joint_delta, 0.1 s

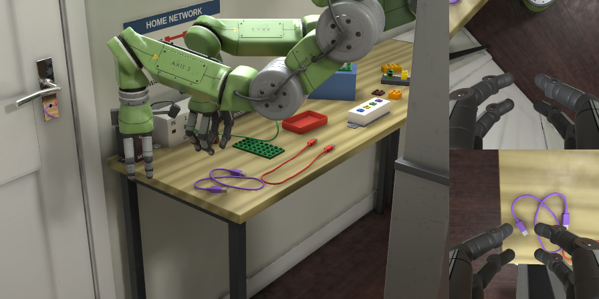R joints -44 -4 63 33 143 112 -87, 412 118 115, 0 -1 -100, 8 -100 1, 25, tips 19 -20 146, 18 20 146, -18 21 146, -18 -20 147. L joints 21 -23 56 72 48 -132 -12, 416 327 131, 0 0 -100, -77 64 0, 25, tips 18 20 147, 18 -20 147, -18 -20 147, -18 20 146. Torso joints 812. Base. Camera -586 1147 756, 62 -67 -42, -74 -67 -2

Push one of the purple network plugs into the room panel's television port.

R493536452468535433354500t500500500i500500500m500500500r500499500 L499501500499500500500499t500500500i500500500m500500500r500500500 B500500500
